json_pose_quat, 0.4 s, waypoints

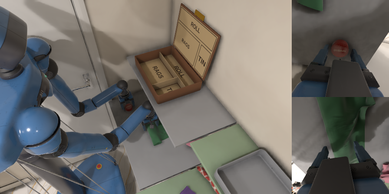R 543 40 26, 3 0 -100, 100 0 3, 84. L 454 269 29, 5 0 -100, -100 0 -5, 73. Base. Camera 303 -669 1196, 20 63 -75, 93 -36 -5
{"right": {"position": [0.543, 0.040, 0.026], "rotation": [0.009, 0.708, 0.706, 0.011], "gripper": 0.084}, "left": {"position": [0.454, 0.269, 0.029], "rotation": [0.018, -0.706, 0.708, -0.020], "gripper": 0.073}, "base": [0.000, 0.000, 0.000]}

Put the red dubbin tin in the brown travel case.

{"right": {"position": [0.543, 0.040, 0.017], "rotation": [0.005, 0.708, 0.706, 0.007]}, "left": {"position": [0.454, 0.269, 0.020], "rotation": [0.020, -0.706, 0.708, -0.018]}}
